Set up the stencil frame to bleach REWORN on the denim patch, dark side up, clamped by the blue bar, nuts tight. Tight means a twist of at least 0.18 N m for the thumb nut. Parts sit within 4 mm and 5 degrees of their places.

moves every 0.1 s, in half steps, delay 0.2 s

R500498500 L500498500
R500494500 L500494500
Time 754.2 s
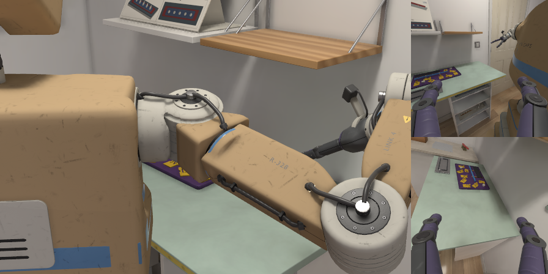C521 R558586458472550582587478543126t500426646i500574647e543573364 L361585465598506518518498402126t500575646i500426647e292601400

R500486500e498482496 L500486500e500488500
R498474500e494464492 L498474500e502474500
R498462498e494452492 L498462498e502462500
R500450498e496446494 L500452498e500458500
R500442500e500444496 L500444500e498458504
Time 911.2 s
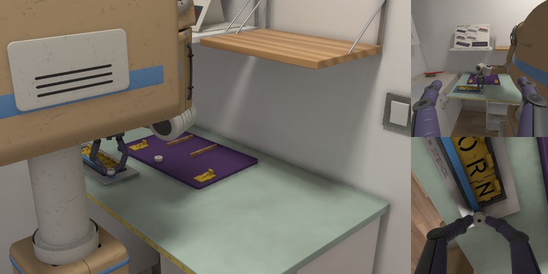C521 R430643553500600500596500529018t500482646i500517646e479590510 L343542458567506574574498433126t500575646i500426647e329559364

Rt500516493i500478490
Rt500506498i500492497
Rt500499500i500501500
Rt500497500i500503500
Rt500496500i500505500
Rt500494500i500507501
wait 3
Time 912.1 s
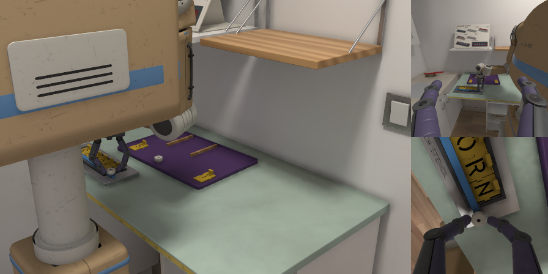C521 R430643553500600500596500529029t500477646i500522646e479590510 L343542458567506574574498433126t500575646i500426647e329559364

hold
R502492498
R502484498
R502476500
R504472502t500499500i500501500
R518474513504500502500
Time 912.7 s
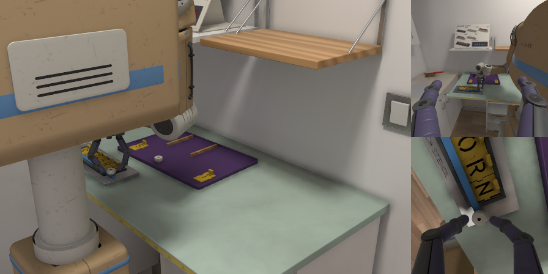C521 R430641552500600500596500529035t500474646i500525647e480589512 L343542458567506574574498433126t500575646i500426647e329559364

R535482527508502504500
R556490548512506506500i500501500
R574496567512508506500
R583500577506508504500
R587504579500508500500
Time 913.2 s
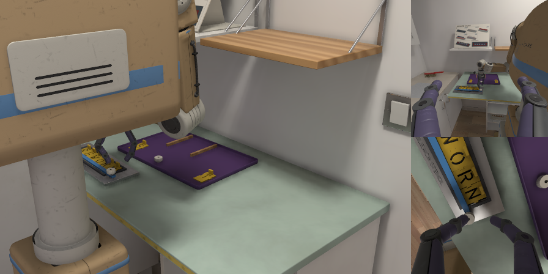C521 R438636560497600506597501526037t500473646i500526647e485589511 L343542458567506574574498433126t500575646i500426647e329559364

R583506577496506496500
R572510569492506494500
R554516552490506494500
R537520533492504496500
R519512517
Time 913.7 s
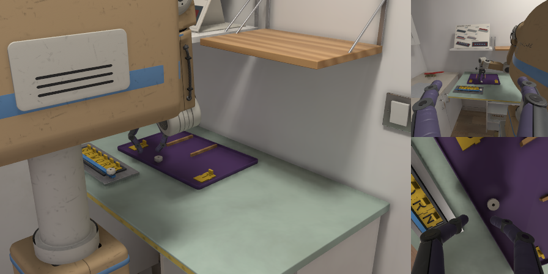C521 R457638578497600504598502520037t500473646i500526647e481589516 L343542458567506574574498433126t500575646i500426647e329559364

R508502504500500498500
R502498498
hold
hold
hold
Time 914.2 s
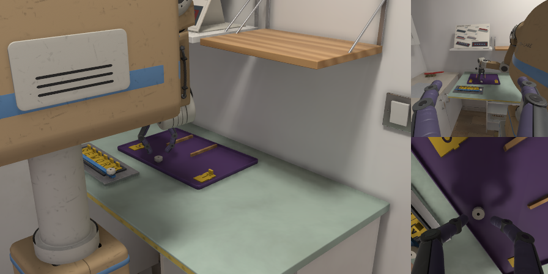C521 R461641583500600500598500519037t500473646i500526647e479587520 L344542458567506574574498433126t500575646i500426647e329559364

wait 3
R500508500
R500518500
R498524500
R498524500
R500518500
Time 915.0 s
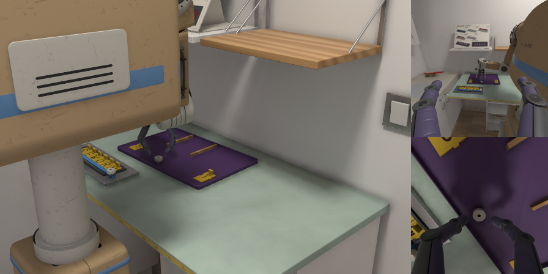C521 R461643583500600500598500519037t500473646i500526647e477587520 L344542458567506574574498433126t500575646i500426647e329559364

R502510500
R502504498
hold
hold
R502498500t500506500i500494500
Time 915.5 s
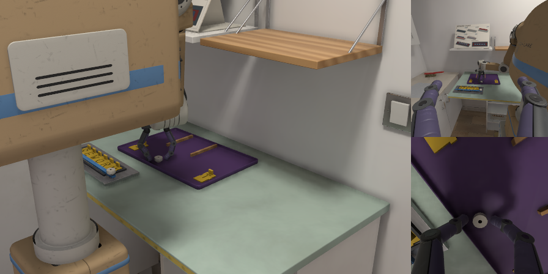C521 R460647583500600500598500519037t500473646i500526647e474588519 L343542458567506574574498433126t500575646i500426647e329559364

Rt500503500i500498500
Rt500505499i500492498
Rt500505500i500495500
hold
Rt500504501i500497501
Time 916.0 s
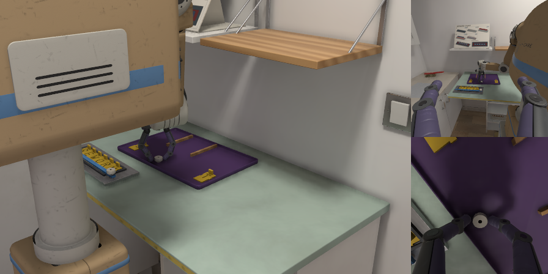C521 R461647583500600501598500519025t500479646i500520646e474588519 L343542458567506574574498433126t500575646i500426647e329559364

Rt500501499i500498499
Rt500504498i500493497
Rt500508497i500488496
Ri500488496
Rt500509497i500488496
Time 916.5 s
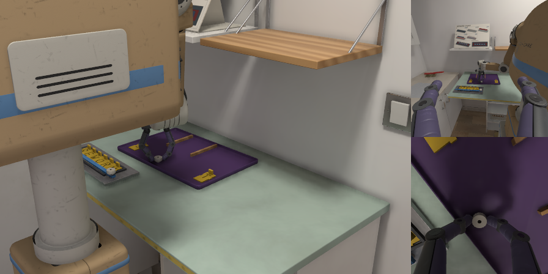C521 R461647583500600501598500519022t500480646i500518646e474588519 L343542458567506574574498433126t500575646i500426647e329559364

Ri500488496
hold
hold
R502492500
R502486500
R502476498
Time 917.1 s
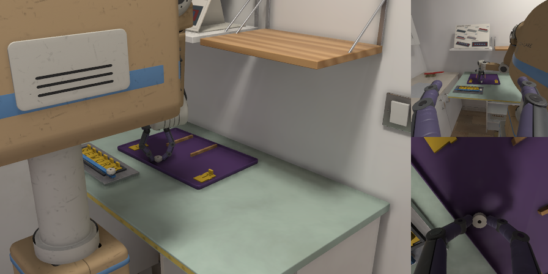C521 R460647583500600500598500519020t500481646i500518646e474588519 L343542458567506574574498433126t500575646i500426647e329559364

R502468498
R504464500
R502468500
R502478498
R502492498
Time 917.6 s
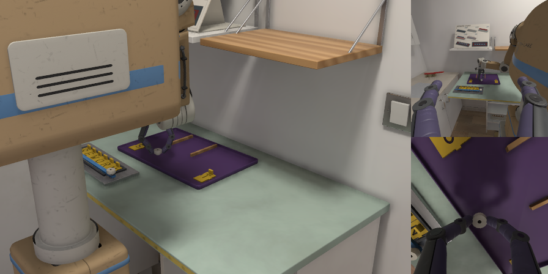C521 R461640583500600501598500519020t500481646i500518646e479587520 L344542458567506574574498433126t500575646i500426647e329559364

hold
R502498500
hold
B506500500
B516500500
B526500500
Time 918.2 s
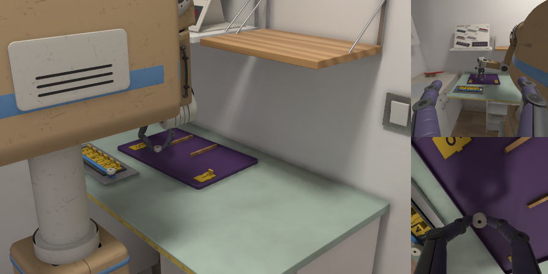C521 R460639583500600500598500519020t500481646i500518646e479587521 L343542458567506574574498433126t500575646i500426647e329559364

B533500500
B537500500
B537500500
B532500500
B525500500
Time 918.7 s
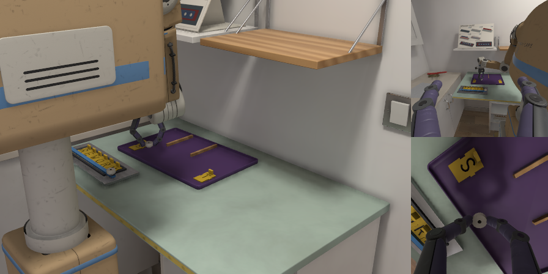C521 R450639595500600500598500519020t500481646i500518646e468587534 L333542470567506574574498433126t500575646i500426647e317559378

B514500500
hold
hold
hold
hold
